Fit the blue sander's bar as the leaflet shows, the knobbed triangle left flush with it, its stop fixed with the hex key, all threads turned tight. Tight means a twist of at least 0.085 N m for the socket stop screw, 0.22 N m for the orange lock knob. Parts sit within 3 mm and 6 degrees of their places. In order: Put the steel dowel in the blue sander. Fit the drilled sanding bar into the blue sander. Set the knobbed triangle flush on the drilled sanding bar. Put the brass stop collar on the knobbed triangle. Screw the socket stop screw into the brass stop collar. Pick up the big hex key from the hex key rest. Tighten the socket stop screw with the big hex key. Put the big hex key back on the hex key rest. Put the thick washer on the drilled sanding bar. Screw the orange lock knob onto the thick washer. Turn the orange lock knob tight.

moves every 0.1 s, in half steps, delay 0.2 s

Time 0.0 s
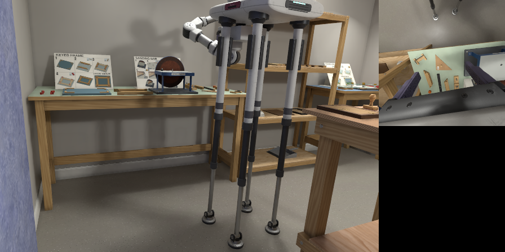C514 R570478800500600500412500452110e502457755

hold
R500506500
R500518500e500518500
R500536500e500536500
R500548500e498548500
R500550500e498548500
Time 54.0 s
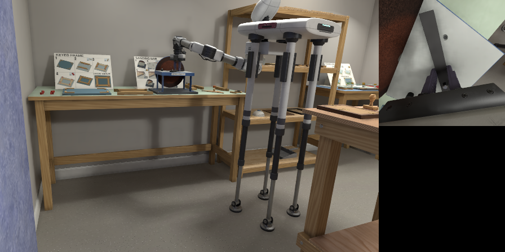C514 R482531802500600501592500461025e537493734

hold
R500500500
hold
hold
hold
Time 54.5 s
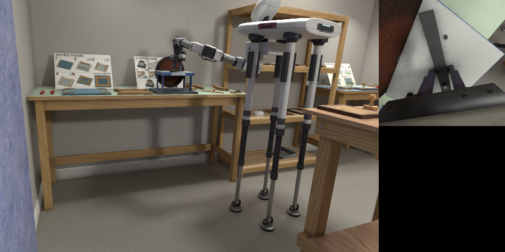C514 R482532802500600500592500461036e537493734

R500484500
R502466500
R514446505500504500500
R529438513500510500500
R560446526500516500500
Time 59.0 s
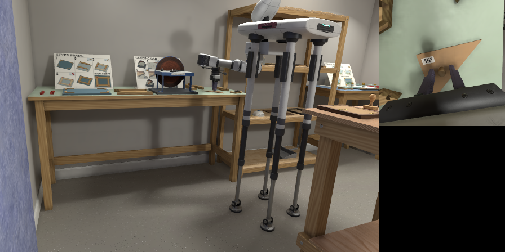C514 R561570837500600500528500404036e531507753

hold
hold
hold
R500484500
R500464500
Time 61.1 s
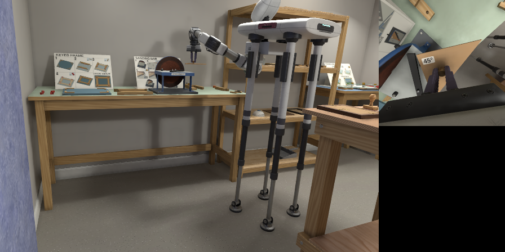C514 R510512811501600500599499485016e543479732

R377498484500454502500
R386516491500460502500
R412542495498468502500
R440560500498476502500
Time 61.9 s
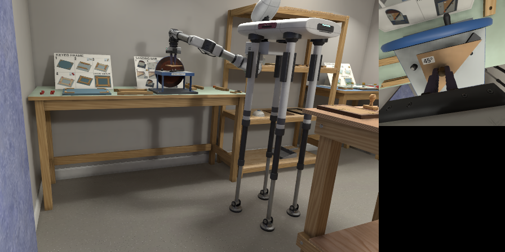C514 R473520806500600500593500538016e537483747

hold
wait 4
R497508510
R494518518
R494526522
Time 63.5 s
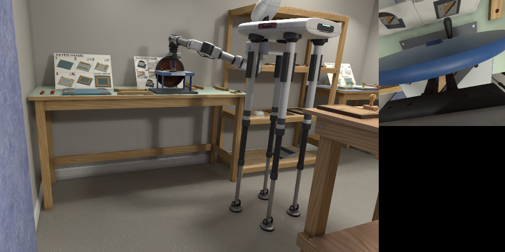C514 R473528811500600500593500538016e535488749

hold
R500504502500498500513
hold
hold
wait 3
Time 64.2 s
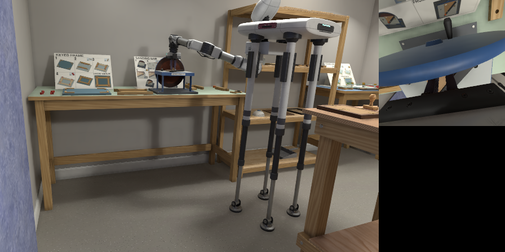C514 R473529811500600500592500538016e535488749

hold
hold
R500484500
R500466500500502500505
R504446500500504500500
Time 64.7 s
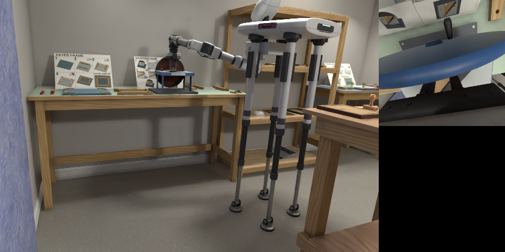C514 R473529811500600500592500538029e535488749

R510432505500506500500
R529420513500510500500
R550418525500514500500
R572434545500518500500
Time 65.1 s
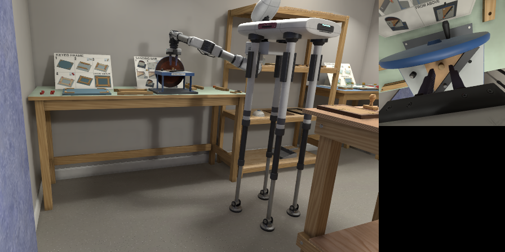C514 R474519812500600500593500536034e537483752

R586460561500520500500
R591486577500524500500
R588504589500526498500
R577520598500526498500
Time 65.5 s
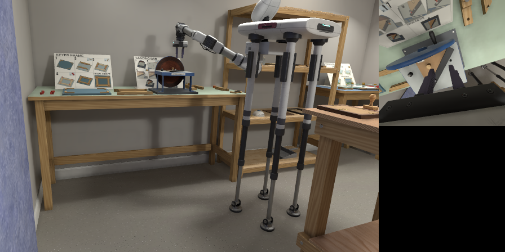C514 R488505821499600500597501524034e540476754

R564532605500528500500
R552540608500528500500
R539546610500528500500
R525552613500528498500
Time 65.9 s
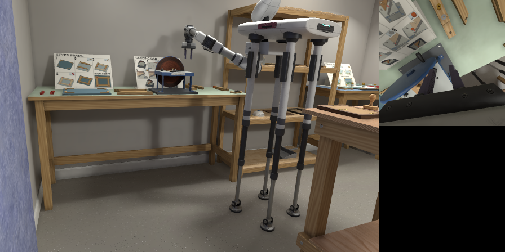C514 R504508841500600500600500505034e539477763

R515560612500528500500
R504570607502526500500
R494578600502526500500
R487588587500524500500
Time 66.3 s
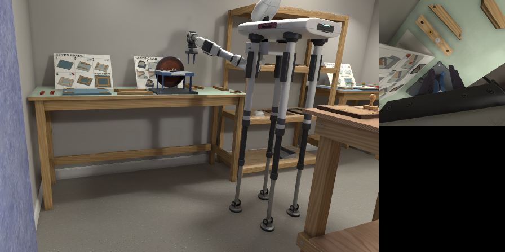C514 R510519865500600499599499484034e540483784

R485598573502520502500
R485600549502516502500
R487592527502512502500
R493570511
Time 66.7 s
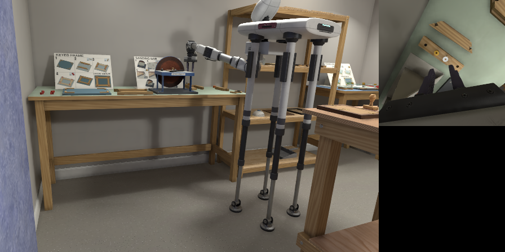C514 R508537884501600499594499467034e545494804

R496546504
R498522500500500500500
hold
hold
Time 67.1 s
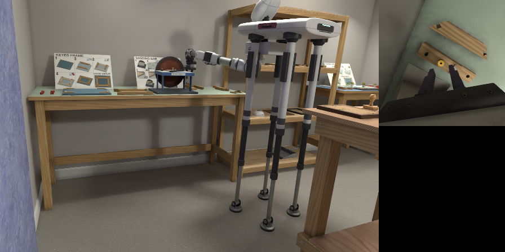C514 R506553888500600500592500462034e545502807

hold
hold
hold
R498500500
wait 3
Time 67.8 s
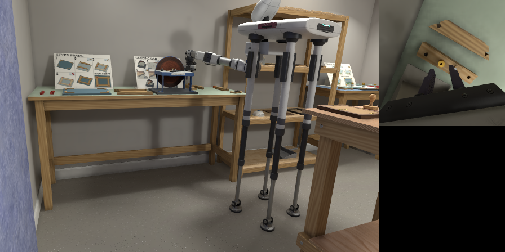C514 R506554887500600500592500462034e545502807

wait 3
R502510502
R501520506
R503534508
R501540508
R502536504
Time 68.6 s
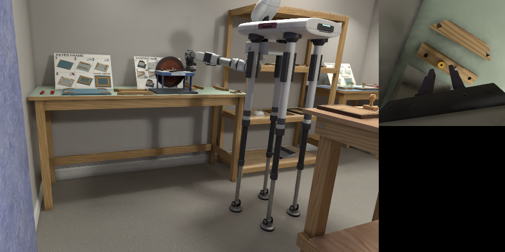C514 R506556888500600500592500462034e545504807

R502528502
R502516500
hold
hold
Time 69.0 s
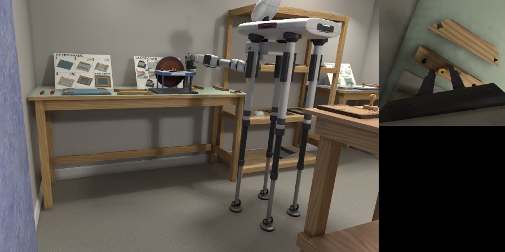C514 R507563889500600500592500462034e545507808

hold
R500498500500500500466
hold
hold
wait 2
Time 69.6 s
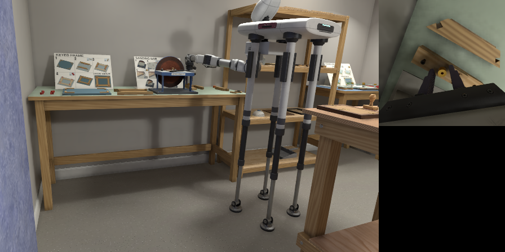C514 R507564889500600500592500462034e545507808

hold
hold
hold
R500484500
R500466498500502500500
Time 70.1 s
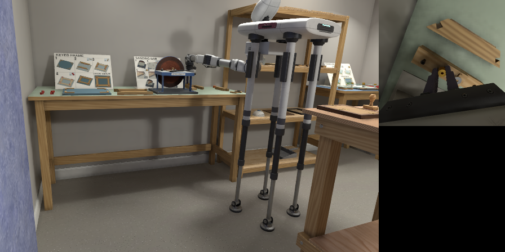C514 R507564889500600500592500462019e545507808

R511450491500506500500
R526444476500514500500
R549442455500524500500
R567442430500534500500
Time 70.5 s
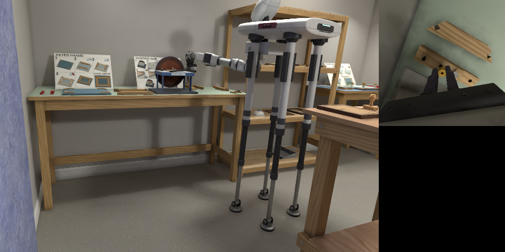C514 R508556888500600500591500459019e544504807

R573440411500546498500
R570440400498554498500
R557440393498558498500
R541438387498562498500
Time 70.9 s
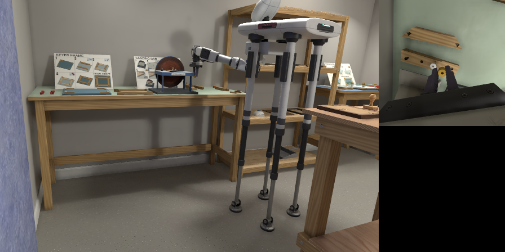C514 R522544873499600501576501435019e537496787

R515434383498564498500
R493432385498566498500
R467434390498566498500
R444436398498566500500
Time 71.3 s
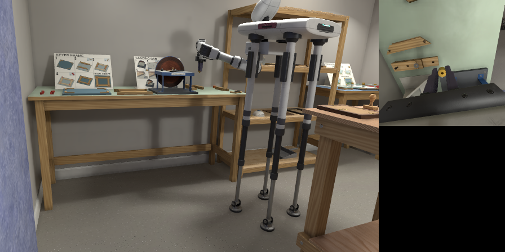C514 R529530849499600501540501408019e534489764

R421444408500562500500e517472431
R406452418500558500500e515474449
R394468429500552500500e507494473
R395488443498544500500e499510492
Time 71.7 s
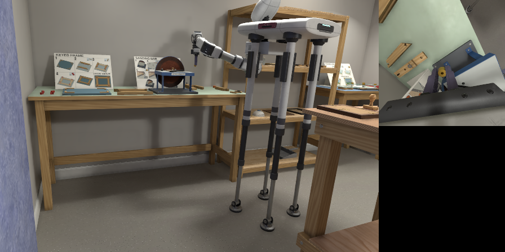C514 R516517828500600500495500400019e536486746

R413518461498534502500e500502496
R438538478500524502500e501502494
R465544489500514502500e497512494
R484540496500506500500e494516495
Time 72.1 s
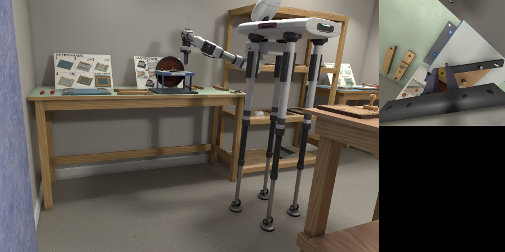C514 R497517817500600500465500406019e537486742

R496524500
hold
R500500500
hold
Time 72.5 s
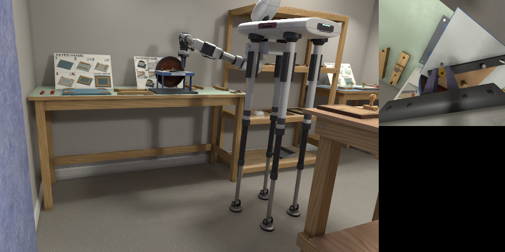C514 R494524816500600500461500408019e536488741

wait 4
R504508498
R509518495
R507520495
R502518498
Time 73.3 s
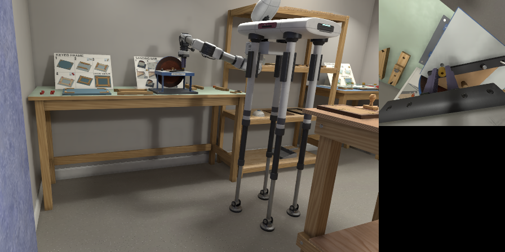C514 R494525816500600500461500408019e536488741

hold
R500504500
hold
hold
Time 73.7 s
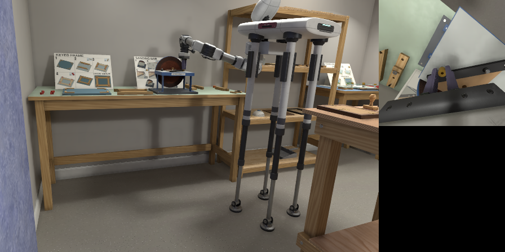C514 R495528815500600500461500408019e536490739

R500504500498500500500
R500506500
R500510500498500500500
R500514500
R500516500
R500518500
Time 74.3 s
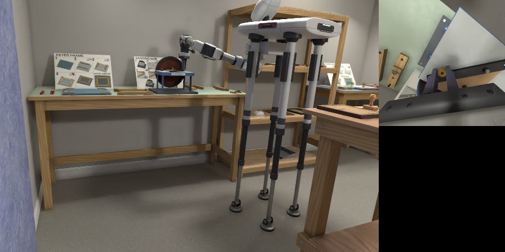C514 R495528815499600499461499408019e536490739

R498516502
hold
hold
R498494502
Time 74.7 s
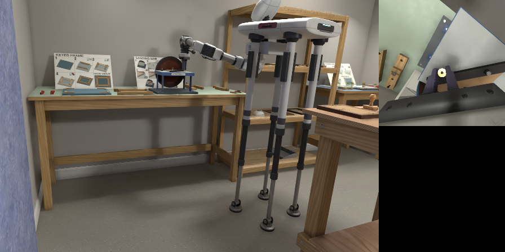C514 R495529815500600499461499408019e536491739

R496482502
R494472503
R492470503
R494482503
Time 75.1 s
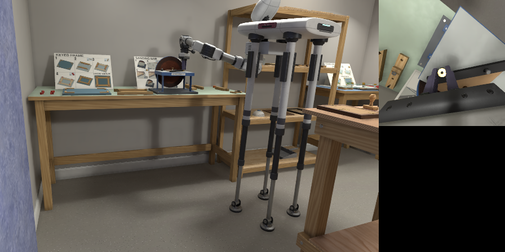C514 R495528816500600499461499408019e536490740

hold
R500498500
hold
hold
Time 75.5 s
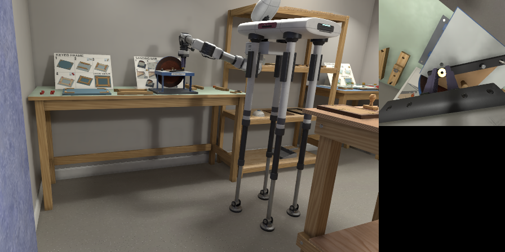C514 R494524816500600499461499408019e536488741

hold
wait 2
R502494500502480502500
R504490498503460506500
R504486496505444509500
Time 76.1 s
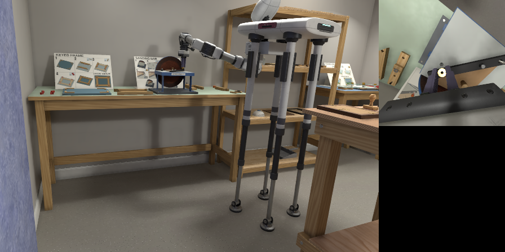C514 R494524816500600499463499407019e536488741

R504486496507434509500
R504486498509430507500
R504486498509428507500
R504488498511428507500
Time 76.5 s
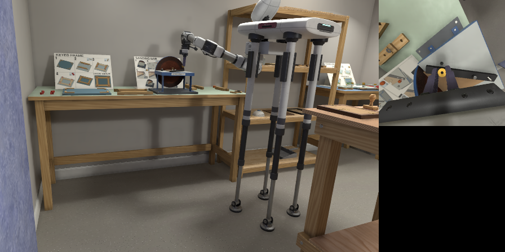C514 R495521816493600502505502400019e538485738

R504488498513430507500
R502488498516430506500
R504490498516430506500e504504484
R504492496516430504500e502510484
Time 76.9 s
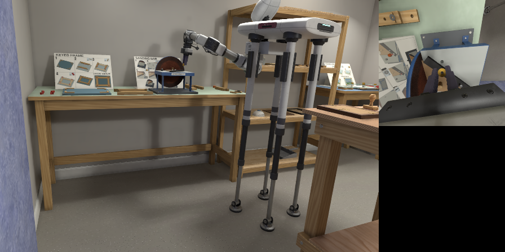C514 R496518815486599505554512417019e541481734

R504492498518430504500e508498483
R504492496520430504500e504504482
R506494497520430504500e500516482
R506498497522430502500
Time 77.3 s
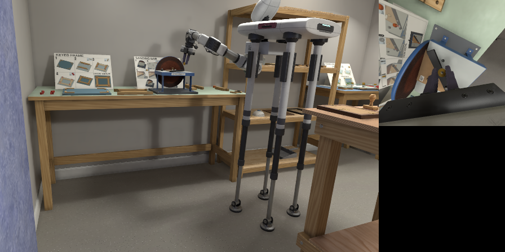C514 R496516815479597508587523456019e543481730

R506502497524432500500
R504504498524432500500
R502508498526432501500e506504482
R500512500526432501500e493530485
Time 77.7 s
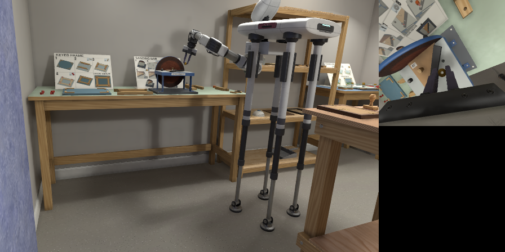C514 R498516814472595512596527508019e544482726

R500512500528434499500e493532485
R500514500530434499500e499518486
R500514500530434499500e504510484
R498514502530436497500
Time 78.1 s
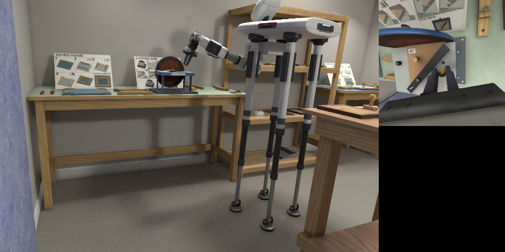C514 R498518814465592515579521558019e544486723

R498518502530440497500
R498520500522456498500
R500520500512476499500
R502514500
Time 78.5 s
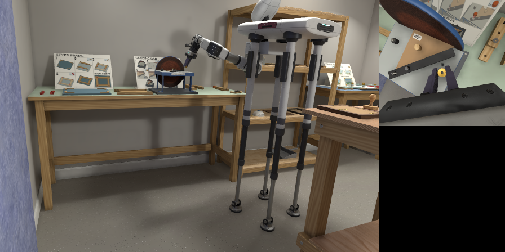C514 R497522814458589518545504589019e544488720

R500506500502498500500
hold
hold
hold
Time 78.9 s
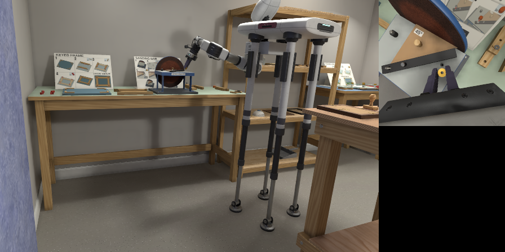C514 R497524814457589518539500592019e544489719

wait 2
R492502503
R483504508
R479508512
R481510510
R487512505
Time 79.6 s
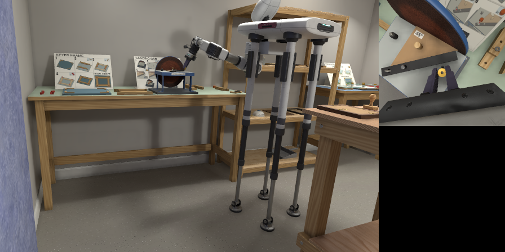C514 R495525816458589518539500592019e544490720

R496512502
R500508502
R500504500
hold
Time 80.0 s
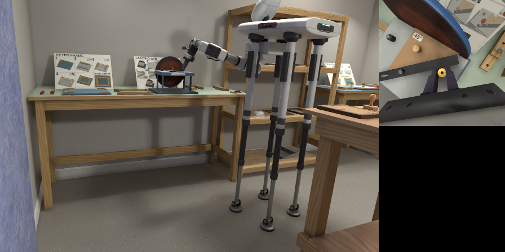C514 R493527817457589518539500592019e543491721

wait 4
R500502500
R500506500
R500508500
R500506500
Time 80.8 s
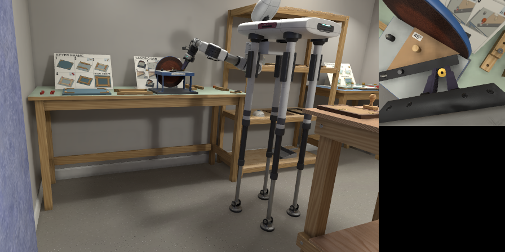C514 R493528817457589518539500592019e542491721

R500506500
R500506500
R500504500
hold
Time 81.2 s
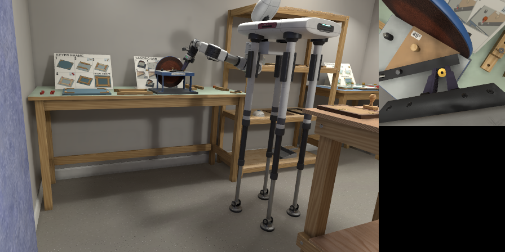C514 R493530817457589518539500592019e542492721

hold
R500500500500500500510
hold
hold
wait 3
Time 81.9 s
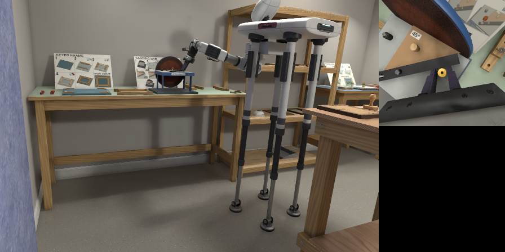C514 R493530817457589518539500592029e542492721

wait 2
R500484500
R500464502498504500495
R501438510490518501500
R504420524482536504500
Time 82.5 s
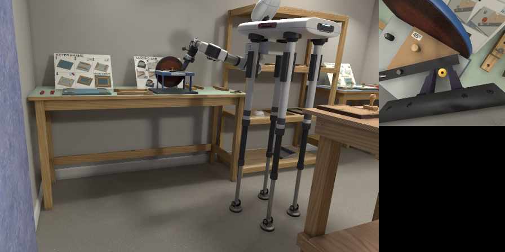C514 R493527817457589518540500592029e542492721

R505414547475552506500
R508422565471562505500
R509442577469566505500
R508458581471566507500
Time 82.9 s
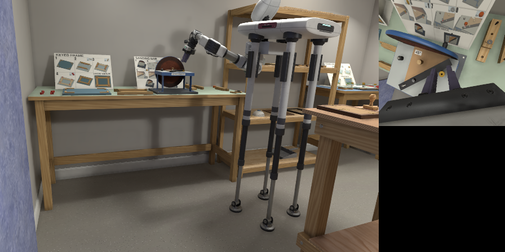C514 R493511824461590517564514575024e542483729

R508474581471568507500
R508484579471568505500
R508494579473568505500
R509500577475570506500
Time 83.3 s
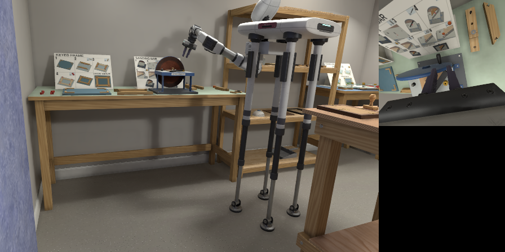C514 R495503841466593515591529531024e539478748

R507504575475570506500
R507510573475570506500
R507516573478570504500
R507520571480570504500
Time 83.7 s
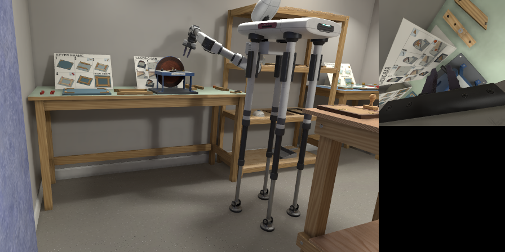C514 R496503857471595514592532477024e539478766

R507526569480572504500
R508530567480572504500
R508534567482572502500
R508540565482572502500
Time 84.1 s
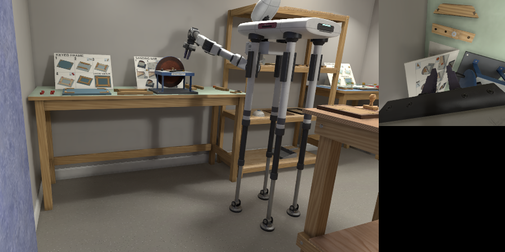C514 R498508872476596512566526430024e541480783

R508548561484572502500
R508554559484572502500
R506564557486572503500
R507572553486572503500
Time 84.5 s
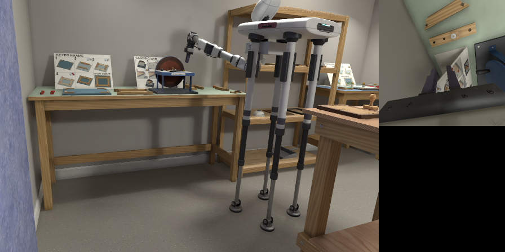C514 R499517886481598511521515403024e545485799

R503584547488572503500
R504594539488572501500
R503598528490564501500
R502592518492552501500
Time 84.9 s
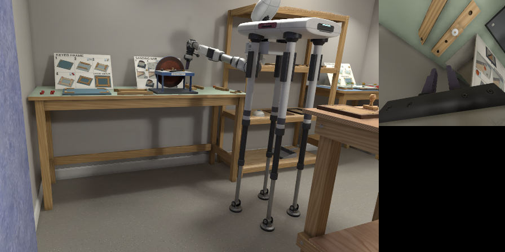C514 R500533896486599509468504405024e551494813

R501572508496532502500
R502548502498516500500
R500522500
hold
